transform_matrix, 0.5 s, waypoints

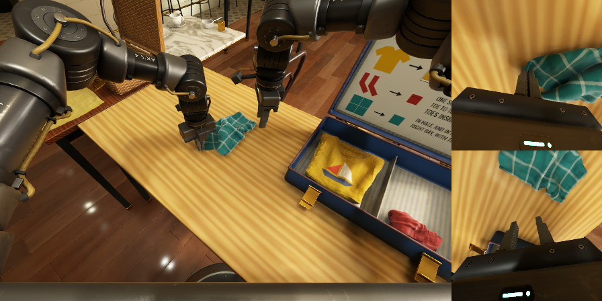R 576 -113 138, 0 0 -100, 100 3 0, 37. L 565 92 13, 0 0 -100, 50 -87 0, 2. Base. Head 0 52. Camera 124 0 555, 62 0 -79, 0 -100 0
right matrix: -0.033 0.999 0.002 0.576 0.999 0.033 -0.005 -0.113 -0.005 0.002 -1.000 0.138; gripper: 0.037
left matrix: 0.867 0.499 0.001 0.565 0.499 -0.867 0.001 0.092 0.001 0.000 -1.000 0.013; gripper: 0.002
base: 0.000 0.000 0.000
head: 0.001 0.909

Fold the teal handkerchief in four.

right matrix: -0.038 0.999 0.001 0.574 0.999 0.038 -0.004 -0.102 -0.004 0.001 -1.000 0.134
left matrix: 0.867 0.499 0.000 0.566 0.499 -0.867 -0.008 0.095 -0.004 0.007 -1.000 0.017; gripper: 0.003
